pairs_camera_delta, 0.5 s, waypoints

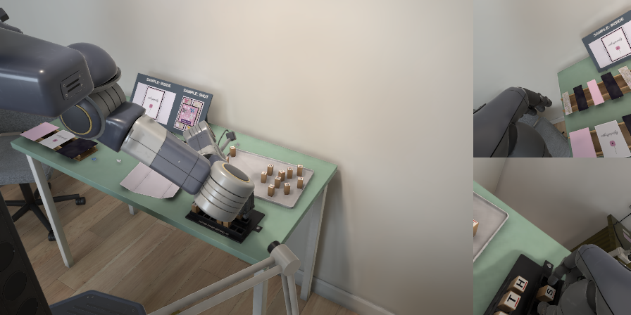R 7 148 1126, -1 82 57, 82 32 -46, 15, tips 15 26 124, 15 68 126, 6 44 71, -10 41 64, -22 40 58. L -679 -302 1274, 0 82 57, -30 54 -78, 96, tips 15 12 123, 21 -106 124, 4 -106 125, -13 -107 122, -28 -104 102. Base. Camera 801, 0 -82 -57

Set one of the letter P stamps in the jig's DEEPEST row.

R: position x=+39 y=-56 z=+12 rotation rx=+0.0 ry=-4.3 rz=-3.0 grip=+1 thumb thumb_x=+0 thumb_y=+0 thumb_z=+0 index index_x=+0 index_y=-1 index_z=+0 middle middle_x=+0 middle_y=+0 middle_z=+2 ring ring_x=+0 ring_y=-1 ring_z=+1 little little_x=+1 little_y=+0 little_z=+1 | L: position x=+0 y=+0 z=+0 rotation rx=+0.1 ry=+0.0 rz=+0.0 | base forward=+0 left=+0 turn_left=+0.0
